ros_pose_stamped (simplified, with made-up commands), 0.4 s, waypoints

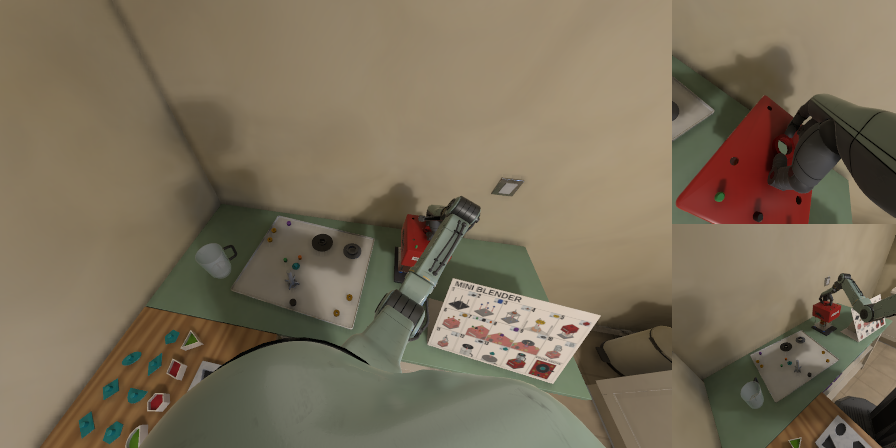R 412 -626 261, -4 0 -100, 77 -64 -3, 19, tips 23 29 129, 23 82 130, 8 54 75, -13 51 67. Base. Head -29 49. Camera 98 -38 953, 57 -31 -76, -48 -88 0
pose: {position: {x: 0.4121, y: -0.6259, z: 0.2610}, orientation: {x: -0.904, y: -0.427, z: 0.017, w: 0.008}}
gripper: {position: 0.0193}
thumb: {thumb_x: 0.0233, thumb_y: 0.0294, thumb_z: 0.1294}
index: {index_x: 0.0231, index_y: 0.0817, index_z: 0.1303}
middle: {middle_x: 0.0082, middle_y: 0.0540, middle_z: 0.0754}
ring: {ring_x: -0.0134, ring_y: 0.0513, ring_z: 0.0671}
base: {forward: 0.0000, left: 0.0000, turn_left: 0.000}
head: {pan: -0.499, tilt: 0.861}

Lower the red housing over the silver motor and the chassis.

pose: {position: {x: 0.4124, y: -0.6269, z: 0.1750}, orientation: {x: -0.904, y: -0.427, z: 0.015, w: 0.005}}
gripper: {position: 0.0035}
thumb: {thumb_x: 0.0253, thumb_y: 0.0580, thumb_z: 0.1163}
index: {index_x: 0.0285, index_y: 0.0538, index_z: 0.1149}
middle: {middle_x: 0.0083, middle_y: 0.0532, middle_z: 0.0761}
ring: {ring_x: -0.0133, ring_y: 0.0505, ring_z: 0.0676}
